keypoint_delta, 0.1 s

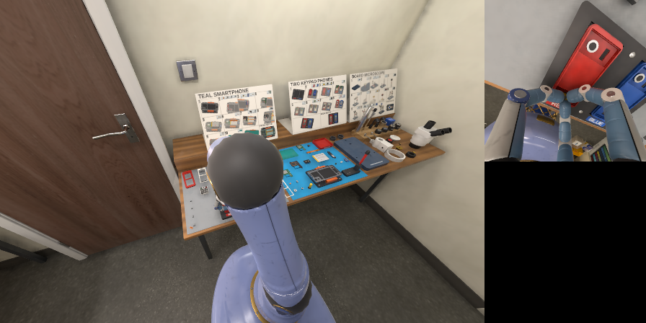R -56 630 368, 0 100 0, 94 0 33, 6, tips 0 -11 133, 10 5 132, -9 5 133. Base. Camera 648, 0 69 72, 100 0 0

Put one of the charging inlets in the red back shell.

R500500500504500502496500499t500499500i499500500m501500500
